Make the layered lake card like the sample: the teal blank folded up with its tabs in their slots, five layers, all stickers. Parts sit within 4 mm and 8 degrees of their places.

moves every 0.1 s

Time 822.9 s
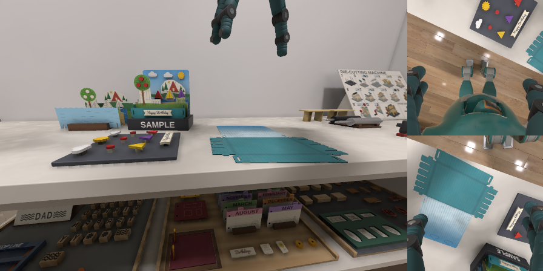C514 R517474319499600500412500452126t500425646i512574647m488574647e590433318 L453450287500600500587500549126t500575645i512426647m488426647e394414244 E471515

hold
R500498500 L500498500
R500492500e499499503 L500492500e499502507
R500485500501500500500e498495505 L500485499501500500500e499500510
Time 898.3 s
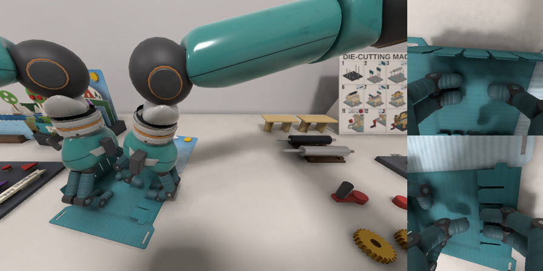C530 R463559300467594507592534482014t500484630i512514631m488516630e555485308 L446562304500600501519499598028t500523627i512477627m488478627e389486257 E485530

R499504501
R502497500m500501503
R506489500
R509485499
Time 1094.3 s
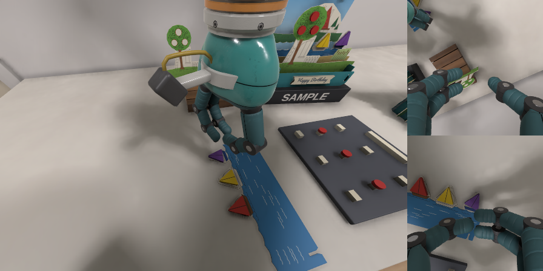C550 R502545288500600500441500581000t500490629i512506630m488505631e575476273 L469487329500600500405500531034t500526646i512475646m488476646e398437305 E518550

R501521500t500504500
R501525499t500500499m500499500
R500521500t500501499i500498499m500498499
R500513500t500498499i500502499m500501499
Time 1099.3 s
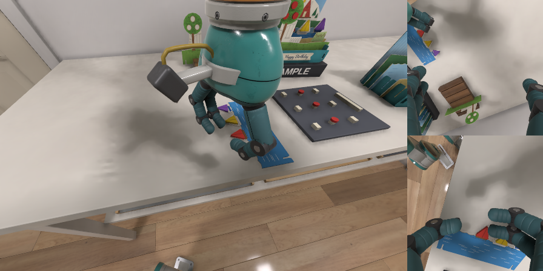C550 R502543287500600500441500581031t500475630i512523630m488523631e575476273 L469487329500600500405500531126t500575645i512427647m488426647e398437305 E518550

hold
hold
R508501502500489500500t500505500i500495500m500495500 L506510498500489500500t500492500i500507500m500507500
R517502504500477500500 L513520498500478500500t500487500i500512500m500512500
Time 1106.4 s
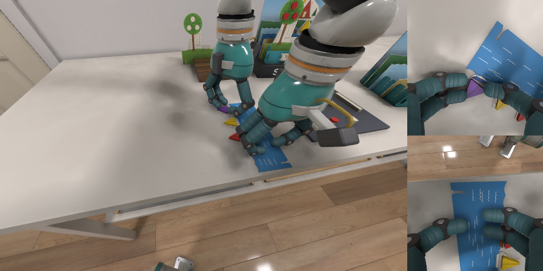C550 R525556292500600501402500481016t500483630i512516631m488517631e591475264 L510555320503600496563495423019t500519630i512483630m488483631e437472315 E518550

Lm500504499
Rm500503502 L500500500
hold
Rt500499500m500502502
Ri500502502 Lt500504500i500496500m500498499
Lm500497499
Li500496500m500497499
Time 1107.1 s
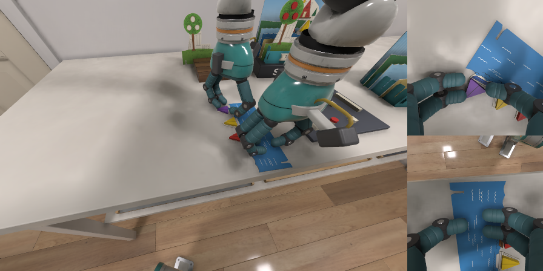C550 R525556292500600501402500481017t500483630i512516631m488516631e591475264 L510555320503600496563495423024t500522630i512480631m488482630e436472315 E518550

R501505499 Lm500497500
hold
Lm500498501
L500499500
L500496500
L500492501t500501500i500499500m500498500
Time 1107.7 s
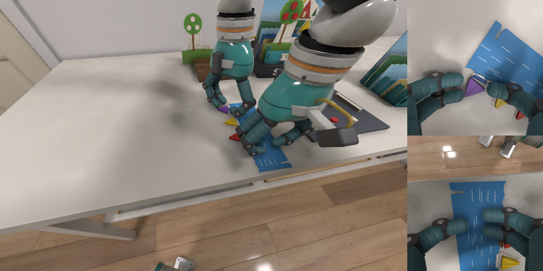C550 R524556292499600501402500481017t500482630i512516631m488516631e591475264 L510554320503600496563495423027t500523630i512478631m488479631e436472316 E518550

Rt500500501 L500488501
Rm500502502 L500488501500507500500t500505500i500495500m500495500
Ri500502502 L500492502501520499500
L499496502502531499500e500493501
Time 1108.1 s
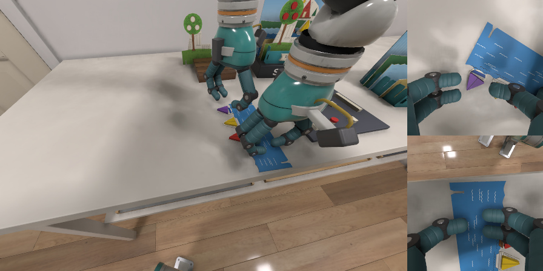C550 R524556292500600501402500481017t500483630i512516631m488516631e591475264 L510550321503600497552495415034t500526630i512475631m488475631e435469316 E518550

L499498502502535499500e501493501
Rt500501500m500501502 L499498502502534500500
L499497503502534500500
L499497503501535499500
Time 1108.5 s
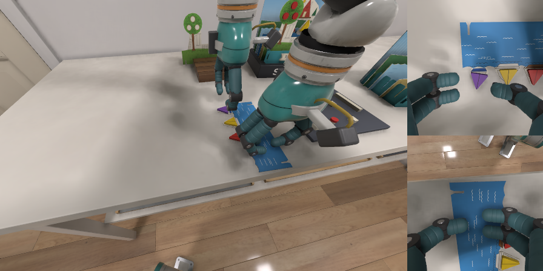C550 R524556292500600501402500481016t500483630i512516631m488516631e591475264 L509548321502600498503498400037t500528630i512473631m488474631e436467316 E518550

L499497502501535499500
L499497502501535500500
Ri500502502 L499497502502535500500e501494501
L498498501502535500500
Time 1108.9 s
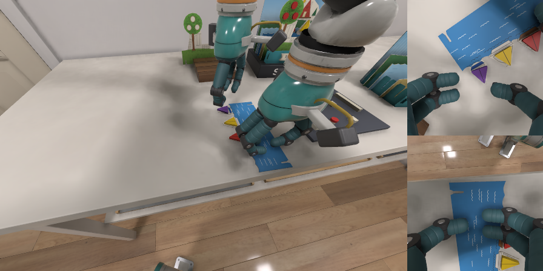C550 R524556292499600501402500481016t500483630i512516631m488516631e591475264 L508547322501600499452500412037t500528630i512473631m488474631e436465316 E518550

L497498499501535500500
L498498499501535500500
Rt500499500 L499500498501535500500
L499501497501534500500e501497500
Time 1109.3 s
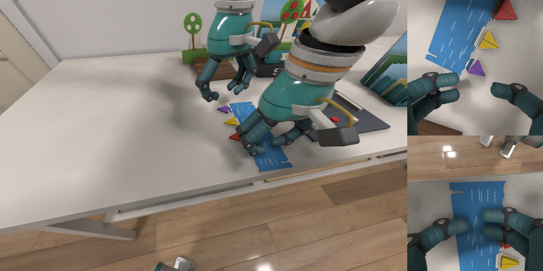C550 R524555292500600501402500481015t500483629i512516631m488516631e591475264 L508546322501600500414500449037t500528630i512473631m488474631e435465316 E518550

L499501496501533500500
L499501497501531500500
L500502497500529501500
L500501498500522501500
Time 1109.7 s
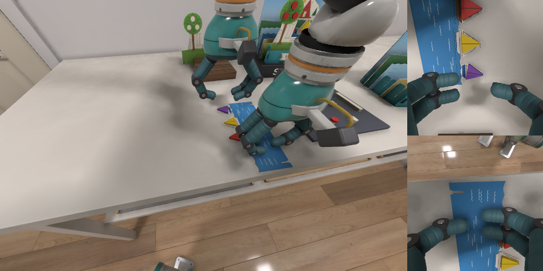C550 R524556292499600501402500481016t500483629i512516630m488516631e591475264 L507547320500600500400500494037t500528630i512473631m488474631e435464316 E518550

L500500499500511500500
hold
hold
hold
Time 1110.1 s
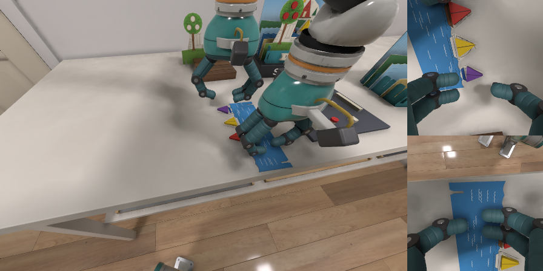C550 R524556292499600501402500481016t500483629i512516630m488516631e591475264 L507546320500600500400500504037t500528630i512473631m488474631e435464316 E518550

L501513500
L501524500
L500524500e504511499
Rm500502503 L500517500
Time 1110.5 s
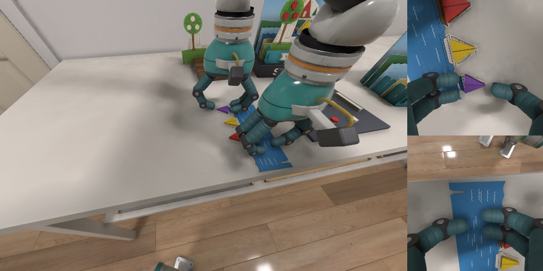C550 R524556292499600501402500481016t500483629i512516630m488516630e591475264 L507555320500600500400500504037t500528630i512473631m488474631e437468316 E518550

L500509501
Ri500503503 L500504500
hold
Lt500493500i500503501m500503501
Li500504501m500504501
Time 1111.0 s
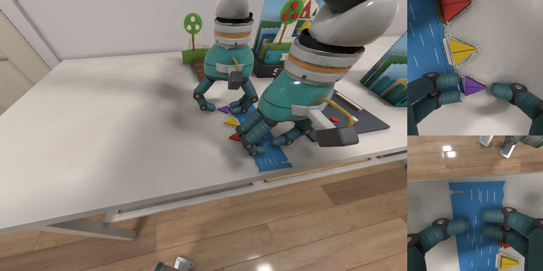C550 R524556292499600501402500481016t500483629i512516631m488516631e591475264 L508556320500600501400500504035t500526630i512475630m488475630e437469316 E518550

Rm500503502 Li500504501m500504501
Lt500500499i500504501m500504501
Lt500503500i500504501m500504501
Lt500503500i500504501m500504501
Li500504501m500504501
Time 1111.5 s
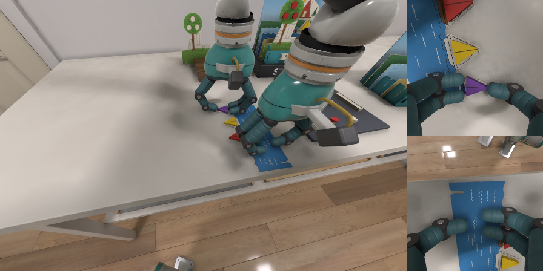C550 R524556292499600501402499481016t500483629i512516631m488516631e591475265 L508555320501600501400501504027t500524630i512480630m488480630e437469316 E518550

Li500505501m500504501
Lm500504501
Li500505501m500505501
Ri500504502 Li500500501m500505500
Lt500495498i500502499m500502499
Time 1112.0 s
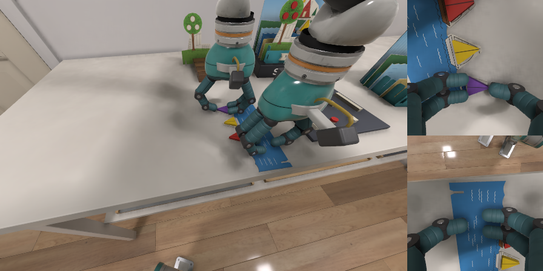C550 R524556292499600501402499481016t500483629i512516630m488516631e591475265 L508555320501600501400501504023t500524629i512484630m488485630e437469316 E518550

hold
Lt500494499i500503499m500502499
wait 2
Lt500497499m500504499
Rt500501500
L498503501
Ri500503503 L498502501
L498500501
Rm500502503 L498499501
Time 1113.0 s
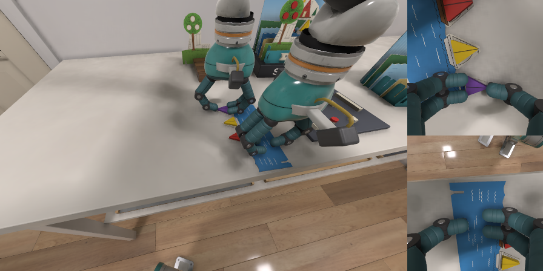C550 R524556292499600501402500481016t500484629i512516630m488516630e591475264 L508555320500600500400500504021t500522629i512484630m488484630e437469316 E518550

L498498501
Rt500499500 L499497501
Rm500502502 L500497500t500497499
L500496500t500495498i500505498m500505498
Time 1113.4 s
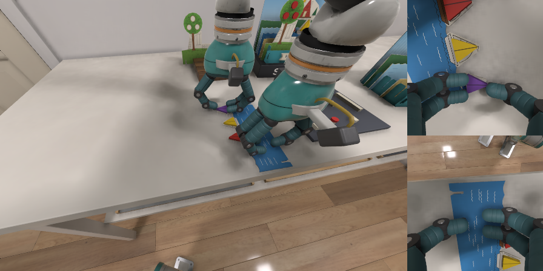C550 R524555292499600501402500481016t500483629i512516631m488516631e591475264 L507554320500600500400500504020t500522629i512484631m488485630e437468316 E518550

L500497500
Ri500502502 Lt500494498i500506498m500505498
Lt500493497m500506498
hold
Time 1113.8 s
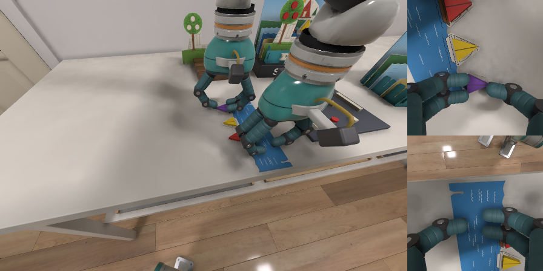C550 R524555292499600501402500481016t500483629i512516631m488516631e591475264 L507553320500600500400500504020t500522630i512485631m488485630e437468316 E518550

Lt500492496i500506497
hold
Lt500490495i500507496m500507496
hold
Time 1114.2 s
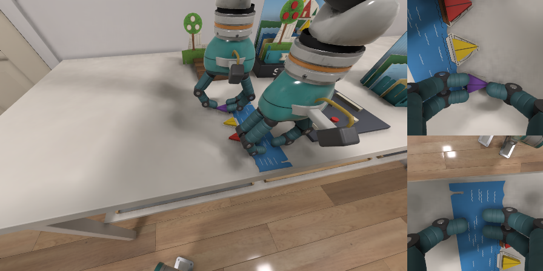C550 R524556292499600501402500481016t500483629i512516631m488516631e591475264 L507553320500600500400500503020t500522630i512485631m488485631e437468316 E518550

Lt500489494i500509496m500508496
Rm500502502
Lt500487494i500510496m500509496
hold
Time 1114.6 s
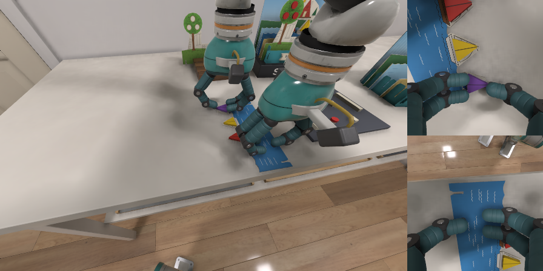C550 R524556292499600501402500481016t500483629i512516631m488516631e591475264 L507553320500600500400500503020t500522630i512485631m488485631e437468316 E518550

Lt500486493i500510495m500510496
L501501500500498500500t500486492i500511494m500511495
L501502501499493500500m500511494
L501502501499489500500t500487492i500510495m500509495
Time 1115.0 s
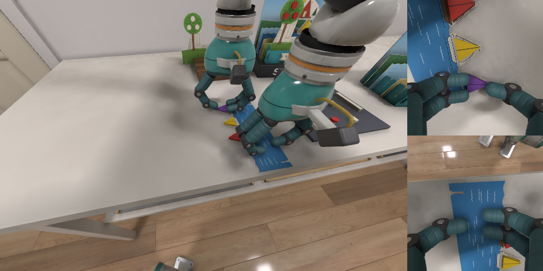C550 R524556292499600501402500481016t500483629i512516631m488516631e591475264 L507554320500600500400500499019t500522631i512485631m488485631e437468316 E518550

L501502501500487500500t500488493i500509495m500508496
L501502501500490500500t500489494i500508496m500507496
L500502501t500490494
L500502500t500491495m500507497
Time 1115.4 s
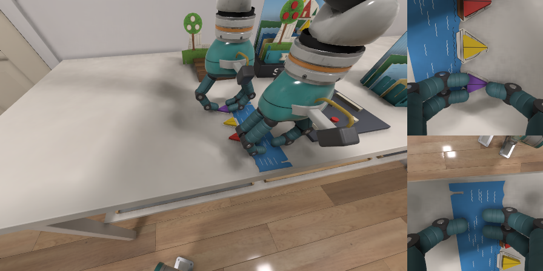C550 R524556292499600501402500481016t500483629i512516631m488516631e591475264 L508554320500600500401500485019t500522631i512485631m488485631e437469316 E518550

Li500507497m500506497
Lt500492495
Li500507496
Lt500492496
hold
L500502499
Lt500496498i500503498m500503498
Lt500500501i500501500m500501500
Lt500502500i500498500m500498500
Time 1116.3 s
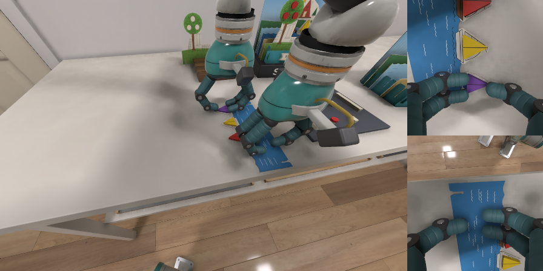C550 R524556292499600501402500481016t500483629i512516630m488516631e591475264 L508554320500600500401500485020t500522630i512485631m488485631e437469316 E518550

Lt500503500i500497500m500497500
Ri500501502 Lt500505500i500495500m500495500
Lt500507500i500490500m500490500
Lt500503499
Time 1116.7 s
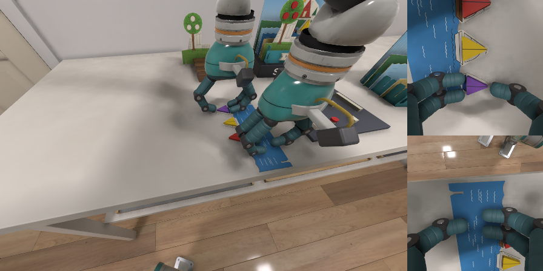C550 R524556292499600501402499481016t500483629i512516630m488516630e591475264 L508555320500600500401500485033t500528630i512478632m488478631e437469316 E518550

Lt500500499i500495499m500495499
hold
Ri500501502
Ri500501503 L500497501
L500492501
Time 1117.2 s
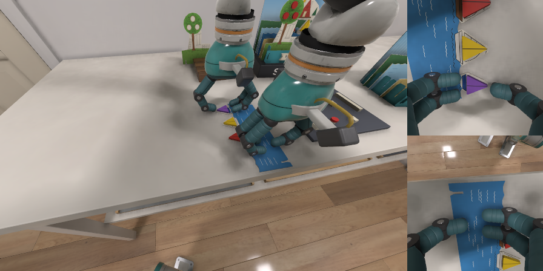C550 R524556292499600501402500481016t500483629i512516631m488516630e591475264 L508554320500600500401500485035t500527629i512475631m488475630e437469316 E518550

L501491500
L500495500
hold
Ri500502502
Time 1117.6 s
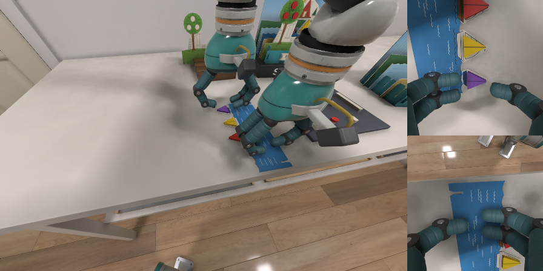C550 R524556292499600501402499481016t500483629i512516631m488516631e591475264 L508552320500600500401500485035t500527629i512475631m488475630e436468316 E518550

hold
L508501501
Rm500503502 L521503503
L523504503
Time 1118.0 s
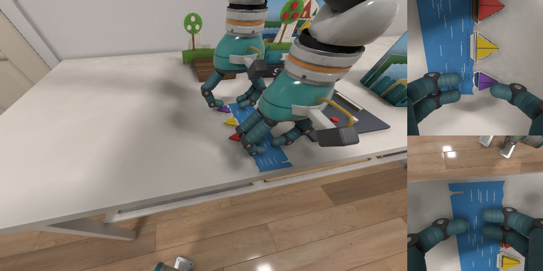C550 R524556292499600501402500481016t500483629i512516631m488516631e591475264 L513552320500600500401500485035t500527629i512475631m488475630e440469316 E518550

L512506502
L502506501
L499506500
L500505500e502499500
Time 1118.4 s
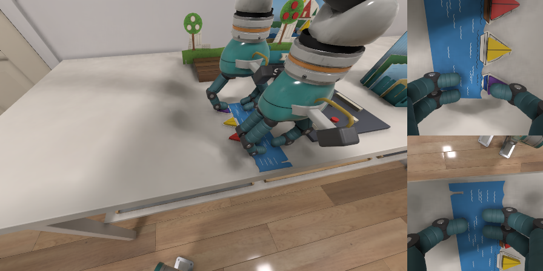C550 R524556292499600501402500481016t500483629i512516631m488516630e591475264 L515554321500600500401500485034t500526628i512475631m488475630e443471315 E518550

hold
L501501500
L500497500t500500502
Rm500503503 L500491500
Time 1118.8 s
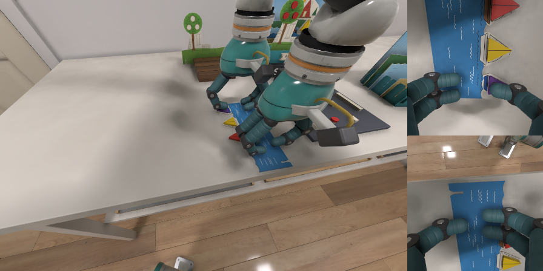C550 R524555292499600501402499481016t500483629i512516630m488516630e591475264 L515553320500600500401500486035t500527630i512475631m488475630e444469315 E518550

Ri500502503 L500484501
L500485500
L500492500t500500499
hold
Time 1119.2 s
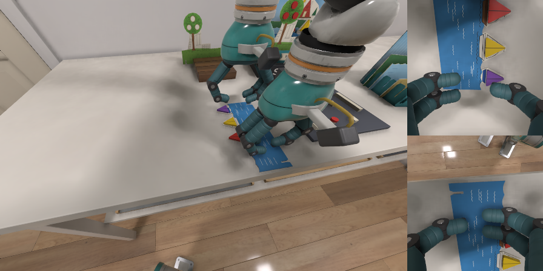C550 R524555292499600501402500481016t500483629i512516631m488516631e591475264 L515548320500600500401500486035t500527630i512475631m488475630e443466316 E518550

hold
hold
R505489499 L500494499500509500500t500499500i500501500m500501500
R510472500 L500488497500520500500t500496499i500503499m500503499
R517460502i500500499m500500499 L500486495500527500500t500499500i500501500m500501500
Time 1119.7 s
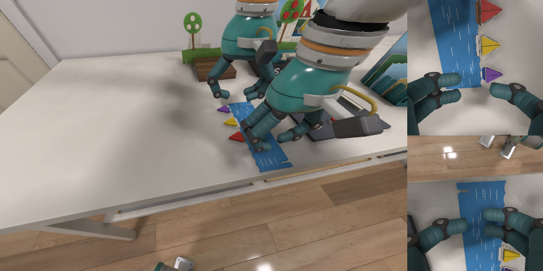C550 R526550292500600500402500481018t500483629i512518633m488518633e593471264 L515545320500600500400500500033t500525629i512476630m488476630e442465316 E518550

R524458501i500498498m500498498 L499489492500530500500t500498499i500502499m500502499
R528458502 L499491490500531499500t500500501i500500501m500500501e499491500
R529458502i500499499 L500494487500532499500
R529460502m500499499 L499497486500532500500
